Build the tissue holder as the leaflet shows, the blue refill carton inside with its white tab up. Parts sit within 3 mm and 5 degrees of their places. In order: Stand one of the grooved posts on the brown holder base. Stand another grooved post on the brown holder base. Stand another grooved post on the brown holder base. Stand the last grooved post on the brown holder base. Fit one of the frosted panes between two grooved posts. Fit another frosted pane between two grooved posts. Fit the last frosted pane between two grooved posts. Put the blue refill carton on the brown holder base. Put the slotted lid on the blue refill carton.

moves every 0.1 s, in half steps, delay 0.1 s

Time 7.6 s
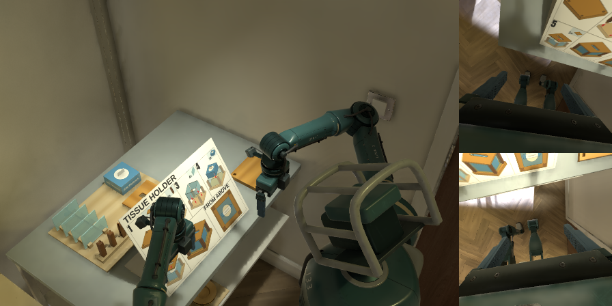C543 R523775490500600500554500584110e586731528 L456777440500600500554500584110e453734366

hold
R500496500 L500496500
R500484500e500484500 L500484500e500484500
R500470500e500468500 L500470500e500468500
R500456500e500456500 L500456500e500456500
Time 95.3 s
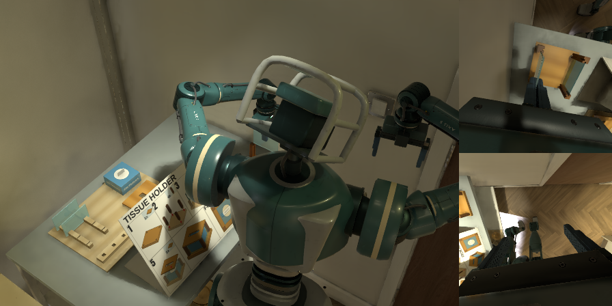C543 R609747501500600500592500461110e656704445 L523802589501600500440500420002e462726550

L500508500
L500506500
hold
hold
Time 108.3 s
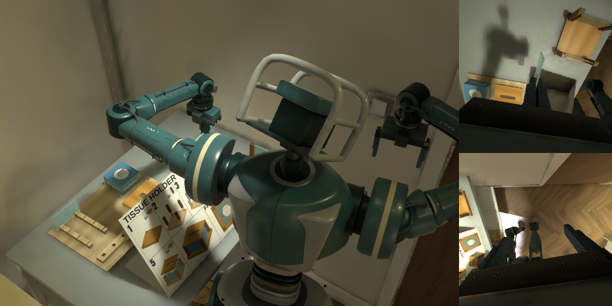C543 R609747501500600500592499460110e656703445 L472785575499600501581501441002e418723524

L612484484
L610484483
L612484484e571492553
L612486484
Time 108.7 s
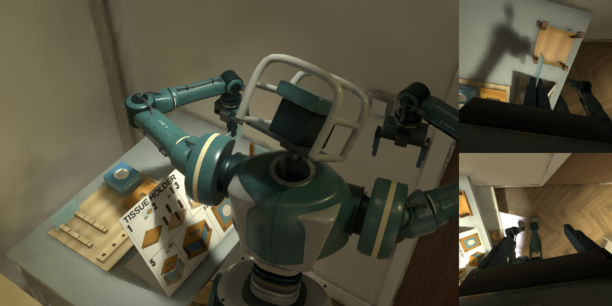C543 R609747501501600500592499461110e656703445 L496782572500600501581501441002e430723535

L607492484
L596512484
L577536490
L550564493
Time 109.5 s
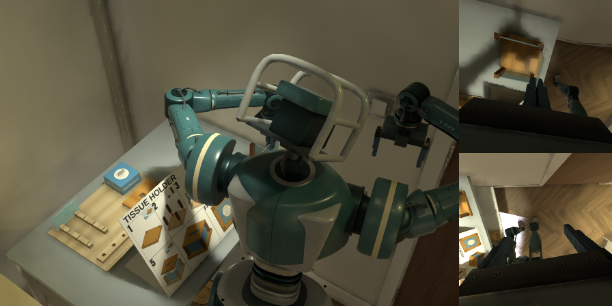C543 R609747501500600500592499461110e656703445 L526795568500600501581501441002e455730547

L498528499
L500514500500502500500
hold
hold
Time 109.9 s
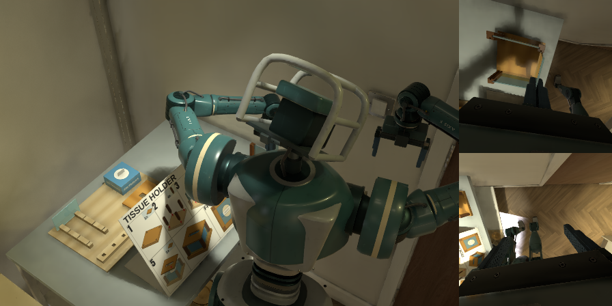C543 R609747501500600500592500461110e656703445 L526802568500600501580501440002e455732547

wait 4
L500504500
L500508500
L500510500
L500508500
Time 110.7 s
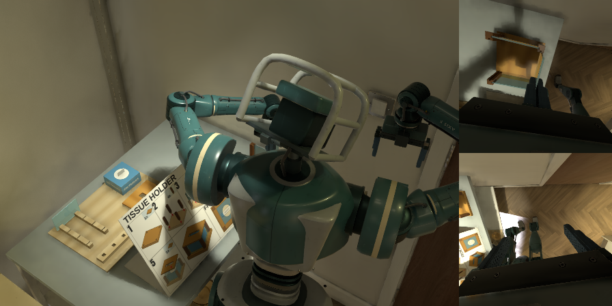C543 R609747501500600500592500461110e656703445 L526803568500600501580501440002e455732547

hold
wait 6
L500502500
L500506500
L500510500
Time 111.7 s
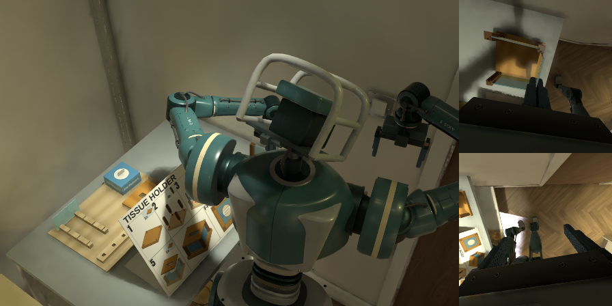C543 R609747501500600500592500461110e656703445 L526804568500600501580501440002e456733547

L500508500
L500504500
hold
hold
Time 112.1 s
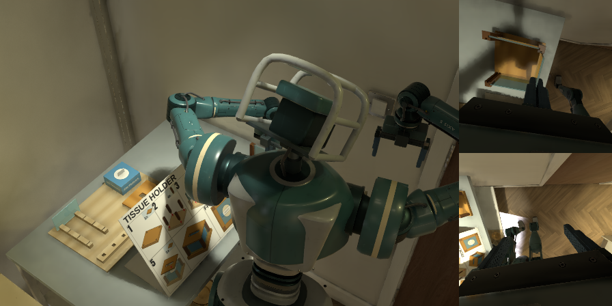C543 R609747501500600500592500461110e656703445 L526806568500600501580501440002e456734547

L500512500
L500526500
L500538500
L500544500
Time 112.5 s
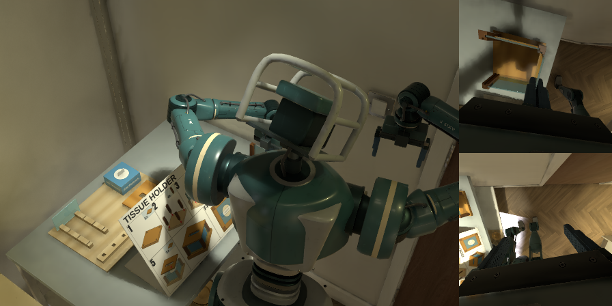C543 R609747501500600500592500461110e656703445 L526809568500600501580501440002e456735547

L500544500
L498540499
L500532500
L500524500
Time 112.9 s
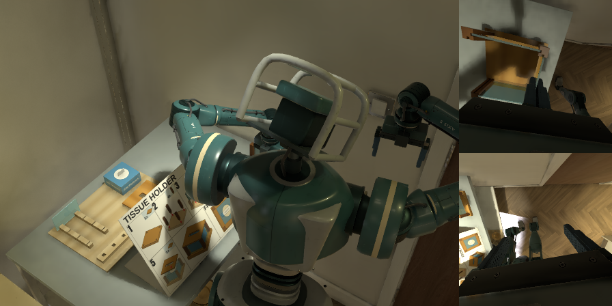C543 R609747501500600500592500461110e656703445 L526818568500600501580501440002e458739546

L500516500
L500512500
L500508500
hold
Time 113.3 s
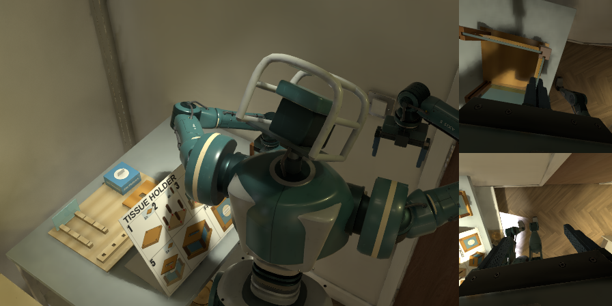C543 R609746501500600500592500461110e656703445 L526821568499600501580501440002e459741546

hold
L500504500502498501522
hold
L500502500501500498500
L500500500
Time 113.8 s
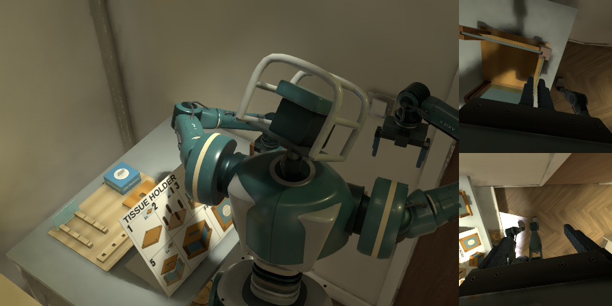C543 R609747501500600500592500461110e656703445 L526822568499600501580502441014e459741546

hold
hold
L500490500
L500474500
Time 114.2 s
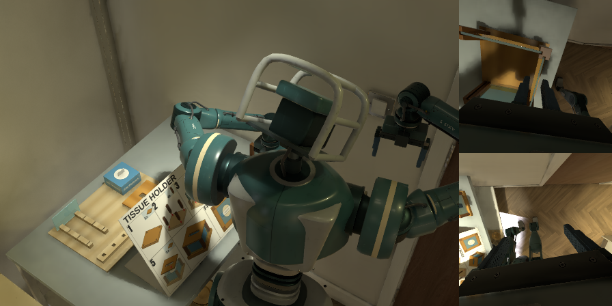C543 R609747501500600500592500460110e656703445 L526822568500600501580501440024e459742546

L500450500e494472506
L500426500e485458506
L496406503
L492396502
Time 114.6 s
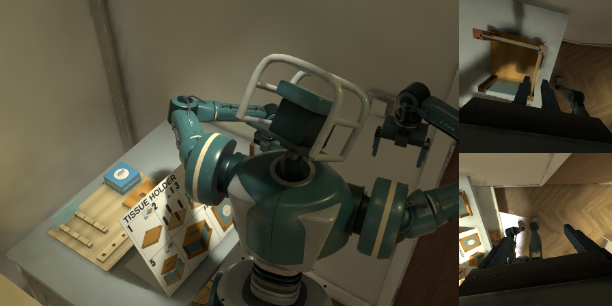C543 R609747501500600500592500460110e656703445 L526809568500600501580501440024e457736547

L472406505
L447424509
L422450514
L404476518
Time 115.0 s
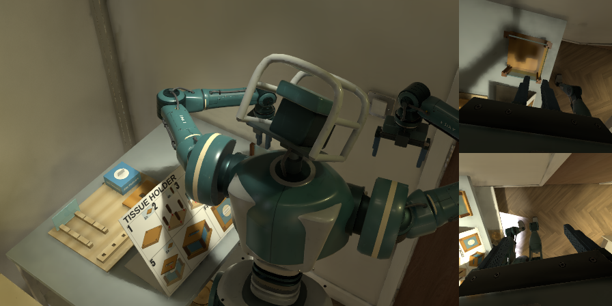C543 R609747501500600500592500461110e656703445 L518791570500600501580501440024e449728545

L395492520e422486459
L392498518499498502500
L391498520
L391500520
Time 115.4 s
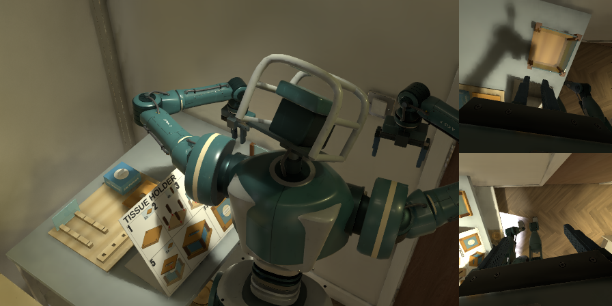C543 R609747501500600500592500461110e656703445 L495789573500600501581501441024e433725537

L393500521
L393500521
L391500520
L392500518
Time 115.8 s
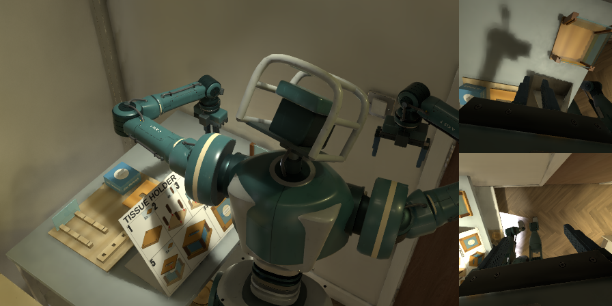C543 R609747501500600500592500461110e656703445 L472789577500600501581501441024e420725526

L392500513500498500500
L392500509
L389498503
L388498495
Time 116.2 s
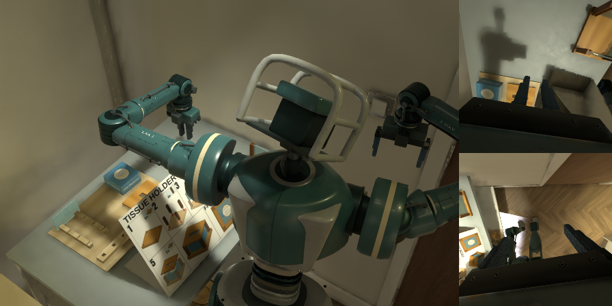C543 R609747501500600500592500461110e656703445 L449789579500600501581500442024e412724516

L390500487
L393500480
L395498472
L398498462499498502500e478496445
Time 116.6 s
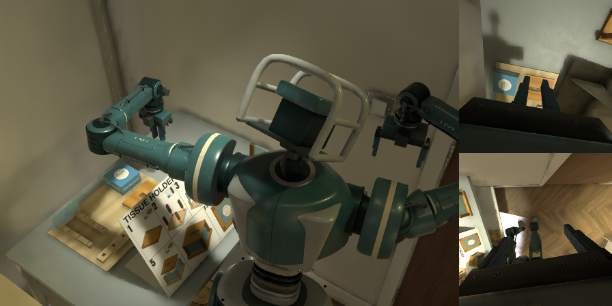C543 R609747501500600500592500461110e656703445 L426789576500600501581500442024e407722505

L400500454e477498442
L403498449e479498438
L406498443e484492438
L410500436e486492438
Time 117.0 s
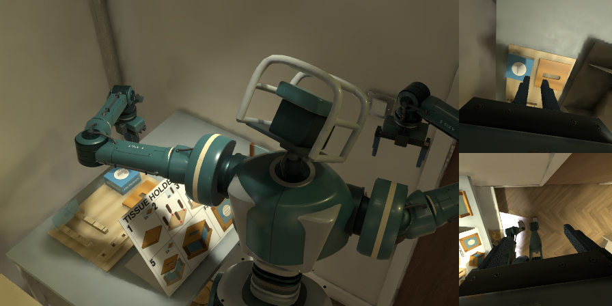C543 R609746501500600500592500461110e656703445 L405788566500600500582501442024e402721493

L413500434e489498441
L413498434500498500500
L413498434
L411500433
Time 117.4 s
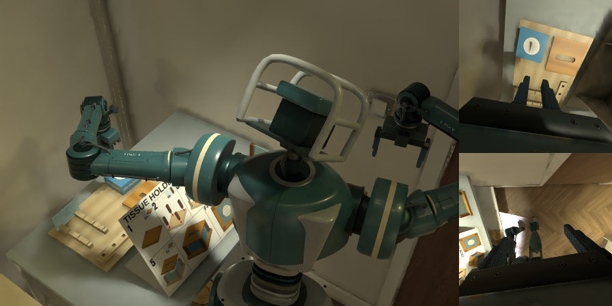C543 R609747501500600500592500461110e656703445 L387788551500600500582500443024e400720480

L413500434
L413498434
L411500433
L413506434e500510479
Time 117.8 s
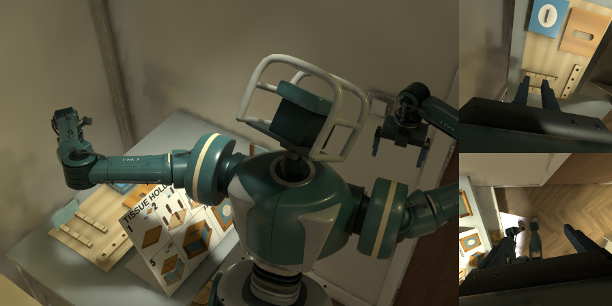C543 R609747501500600500592500461110e656703445 L368788537500600500582500443024e400719471

L420522438499498502500e500514488
L434544450e497520501
L455566466e500528512
L476582482
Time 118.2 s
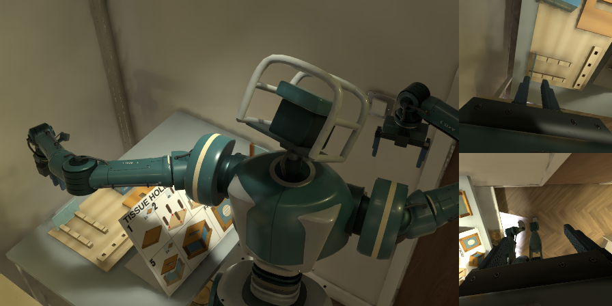C543 R609747501500600500592500460110e656703445 L353795525500600500583500444024e400722468

L490580492
L496568498
L499550502
L500532500
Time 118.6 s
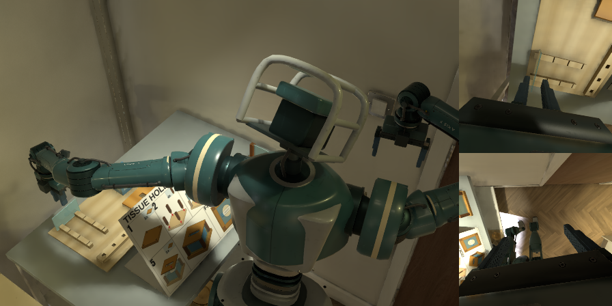C543 R609746501500600500592500461110e656703445 L351811523500600500582500443024e400728472

L500518500
hold
hold
hold
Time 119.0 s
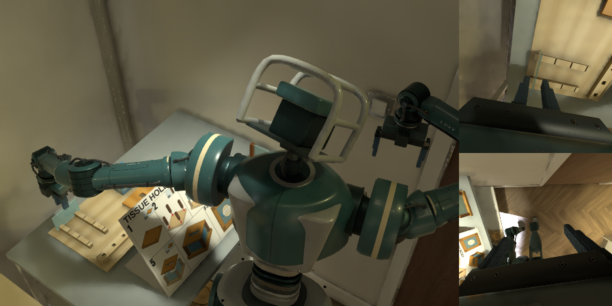C543 R609747501500600500592500460110e656703445 L351814523499600500582500443024e400730474

L500500500
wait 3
L500512500
L500526500
L502536501
L502536501
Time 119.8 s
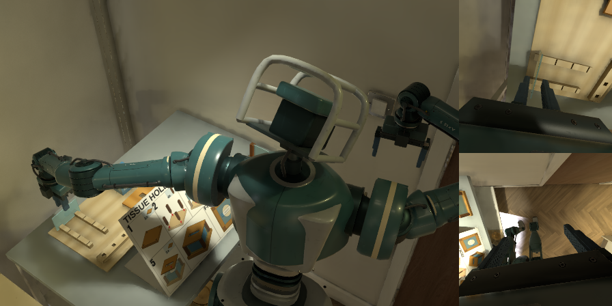C543 R609747501500600500592500461110e656703445 L351817523499600500583500444024e400732475

L500528500
L500518500
L500510500
hold
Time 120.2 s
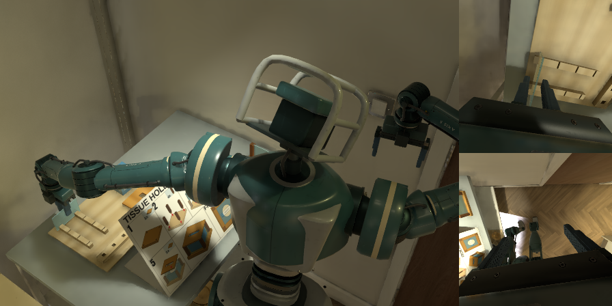C543 R609747501500600500592500461110e656703445 L351823523500600500583500444024e401735477

hold
L500500500500500500476
hold
hold
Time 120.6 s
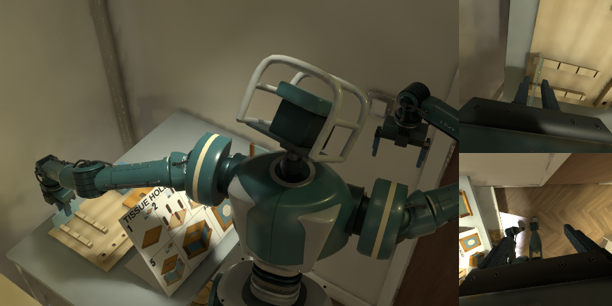C543 R609747501500600500592500461110e656703445 L351823523499600500582500443020e401735478

hold
hold
hold
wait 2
L500482500
